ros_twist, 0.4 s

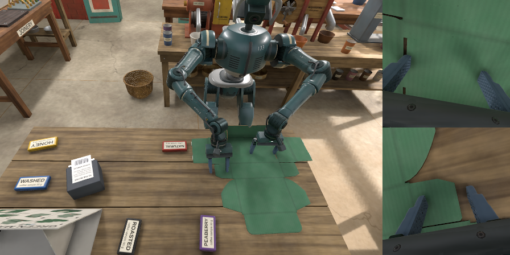R 646 -169 18, 43 9 -90, 2 -100 -9, 62. L 541 61 15, 1 0 -100, 0 -100 0, 106. Base. Camera 1143 -340 828, -68 5 -73, 2 100 5

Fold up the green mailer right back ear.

right_twist: {linear: {x: -0.005, y: 0.030, z: 0.016}, angular: {x: 0.00, y: 0.00, z: 0.00}}
right_gripper: {position: 0.062}
left_twist: {linear: {x: 0.000, y: 0.000, z: 0.000}, angular: {x: 0.00, y: 0.00, z: 0.00}}
left_gripper: {position: 0.106}
cmd_vel: {linear: {x: 0.000, y: 0.000}, angular: {z: 0.000}}
